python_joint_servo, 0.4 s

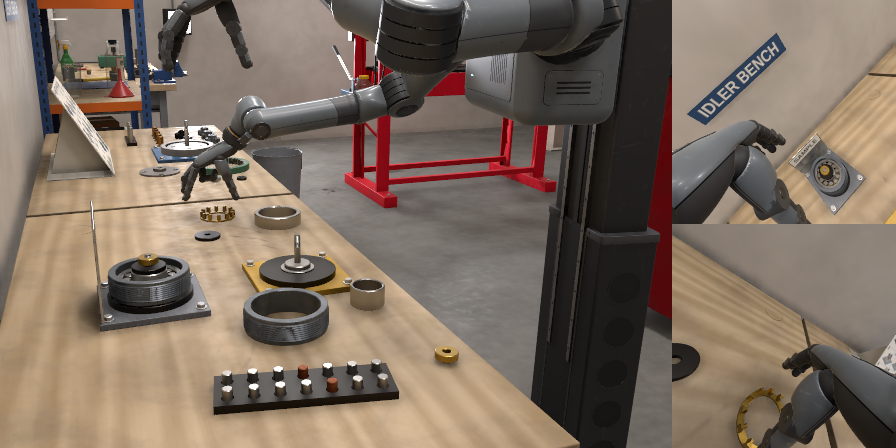R joints 17 49 -20 77 36 -48 25, 628 -471 58, 0 -1 -100, 98 -19 0, 96, tips 17 -13 122, 29 106 123, 6 107 125, -13 40 67. L joints 73 44 -50 109 53 -97 69, 605 39 411, 0 0 -100, -100 0 0, 96, tips 17 13 122, 29 -106 123, 6 -107 125, -18 -107 121. Torso joints 786. Camera 574 1158 492, -15 -94 -30, -99 15 0
right.servo_j([0.293, 0.848, -0.343, 1.339, 0.637, -0.834, 0.430])
right.gripper.move(0.096)
right.move_thumb(0.017, -0.013, 0.122)
right.move_index(0.029, 0.106, 0.123)
right.move_middle(0.006, 0.107, 0.125)
right.move_ring(-0.013, 0.040, 0.067)
left.servo_j([1.269, 0.771, -0.875, 1.903, 0.920, -1.686, 1.202])
left.gripper.move(0.096)
left.move_thumb(0.017, 0.013, 0.122)
left.move_index(0.029, -0.106, 0.123)
left.move_middle(0.006, -0.107, 0.125)
left.move_ring(-0.018, -0.107, 0.121)
torso.move(0.786)

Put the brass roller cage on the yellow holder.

right.servo_j([0.264, 0.828, -0.352, 1.305, 0.630, -0.775, 0.408])
right.move_index(0.029, 0.106, 0.124)
left.servo_j([1.269, 0.771, -0.875, 1.901, 0.920, -1.685, 1.201])
